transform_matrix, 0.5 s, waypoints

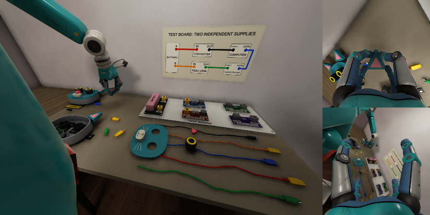R 288 -111 454, 1 98 -18, 99 -3 -11, 126, tips 0 -73 123, 72 0 123, 0 72 123, -72 0 123. L 335 610 102, 22 23 -95, 62 -78 -5, 42, tips 0 15 123, 16 0 123, 0 -40 123, -39 0 123. Base. Head 46 31. Camera 138 64 309, 60 61 -52, 72 -70 0
right matrix: 0.112 0.994 0.014 0.288 0.179 -0.034 0.983 -0.111 0.977 -0.107 -0.182 0.454; gripper: 0.126; thumb: 0.000 -0.073 0.123; index: 0.072 0.000 0.123; middle: 0.000 0.072 0.123; ring: -0.072 0.000 0.123
left matrix: 0.752 0.622 0.220 0.335 0.578 -0.782 0.234 0.610 0.317 -0.049 -0.947 0.102; gripper: 0.042; thumb: 0.000 0.015 0.123; index: 0.016 0.000 0.123; middle: 0.000 -0.040 0.123; ring: -0.039 0.000 0.123
base: 0.000 0.000 0.000
head: 0.799 0.546

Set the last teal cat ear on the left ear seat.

right matrix: 0.112 0.994 0.015 0.288 0.180 -0.035 0.983 -0.111 0.977 -0.107 -0.183 0.453
left matrix: 0.135 0.985 0.108 0.204 0.962 -0.157 0.226 0.625 0.239 0.073 -0.968 0.103; gripper: 0.027; thumb: 0.000 0.008 0.119; index: 0.005 0.000 0.117; middle: 0.000 -0.027 0.120; ring: -0.027 0.000 0.120
head: 0.801 0.546
